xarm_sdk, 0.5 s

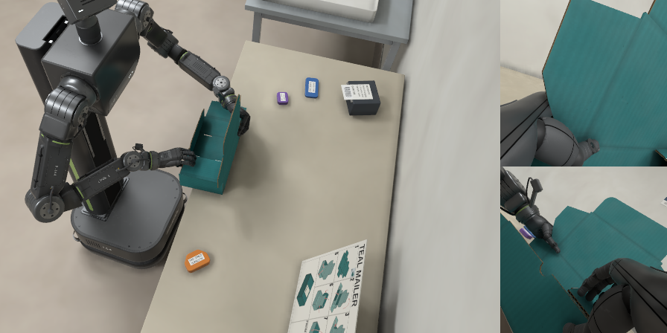R 353 -56 877, 49 33 -81, 65 48 59, 36, tips 13 16 104, 18 64 105, 4 67 105, -11 62 102, -23 63 92. L 479 124 882, 17 -93 -34, -97 -11 -20, 0, tips 17 -33 102, 17 -42 106, 2 -41 104, -10 -39 102, -23 -40 91. Base. Camera 794 -928 2373, -13 52 -84, 95 32 6
right.set_servo_cartesian([352.6, -55.8, 877.4, 144.0, 1.1, 125.3])
right.set_gripper_position(383)
right.move_thumb(13.3, 16.3, 104.1)
right.move_index(17.6, 63.6, 104.8)
right.move_middle(3.7, 66.7, 104.6)
right.move_ring(-10.5, 61.6, 102.5)
right.move_little(-23.0, 63.3, 92.0)
left.set_servo_cartesian([479.5, 124.1, 881.5, -149.7, -67.1, -112.0])
left.set_gripper_position(0)
left.move_thumb(17.5, -33.2, 102.3)
left.move_index(17.5, -42.4, 105.5)
left.move_middle(1.8, -40.7, 104.1)
left.move_ring(-9.6, -39.0, 102.0)
left.move_little(-23.0, -39.8, 91.2)
base.move(0.0, 0.0, 0.0)

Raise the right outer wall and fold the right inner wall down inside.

right.set_servo_cartesian([351.7, -56.8, 873.7, 149.2, 2.4, 126.1])
right.set_gripper_position(146)
right.move_thumb(12.8, 22.3, 103.7)
right.move_index(17.7, 55.7, 104.8)
right.move_middle(3.7, 61.5, 105.0)
right.move_ring(-10.6, 59.4, 101.5)
right.move_little(-23.0, 57.5, 92.0)
left.set_servo_cartesian([478.5, 123.2, 878.0, -150.6, -67.4, -111.2])
left.set_gripper_position(1)
left.move_thumb(19.0, -62.1, 85.3)
left.move_index(15.6, -20.4, 93.5)
left.move_middle(3.8, -32.7, 99.8)
left.move_ring(-9.0, -34.3, 100.1)
left.move_little(-22.9, -39.6, 91.1)
